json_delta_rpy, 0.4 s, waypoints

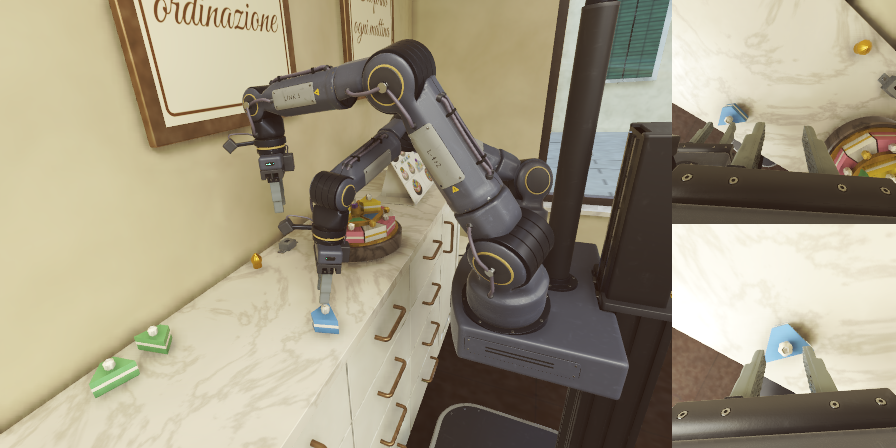R 406 271 93, 15 10 -98, 58 -82 0, 42. L 549 196 252, 0 0 -100, 52 -85 0, 42. Base. Camera 43 816 516, 46 -80 -38, -88 -47 -8

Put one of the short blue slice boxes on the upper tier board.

{"right": {"position": {"x": 0.3, "y": -1.2, "z": -34.1}}, "left": {"position": {"x": 0.4, "y": 0.3, "z": 0.0}}, "base": {"forward": 0.1, "left": 0.1, "turn_left": 0.0}}
